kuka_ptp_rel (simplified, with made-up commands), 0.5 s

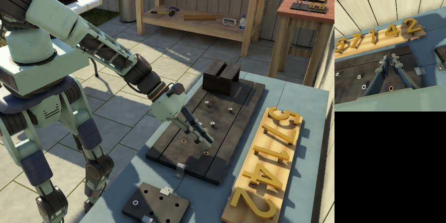R joints 31 64 52 121 25 -47 118, 624 142 57, 75 18 -64, 23 -97 0, 12. Torso joints 426. Base. Camera 940 -419 633, -51 62 -60, 78 63 0

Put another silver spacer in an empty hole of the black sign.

PTP_REL {A1 -0.45, A2 1.98, A3 -0.83, A4 -0.71, A5 -1.64, A6 -0.81, A7 0.30}
GRIP(0.0)
